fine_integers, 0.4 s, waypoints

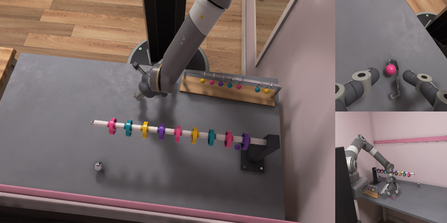R 452 -179 851, -41 -19 -89, -57 82 9, 38, tips 0 -32 176, 30 125 157, 0 30 178, -30 125 157. Base. Camera 957 -191 1784, -37 7 -92, 20 98 0
45238,-17930,85138,8280,-25371,771,3811,0,-3157,17552,3034,12476,15698,0,2984,17823,-3034,12467,15698,0,0,0

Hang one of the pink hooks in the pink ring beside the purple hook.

44390,-18226,82754,8168,-25405,757,3824,0,-3173,17547,3034,12453,15725,0,2998,17816,-3034,12502,15737,-24,0,-1
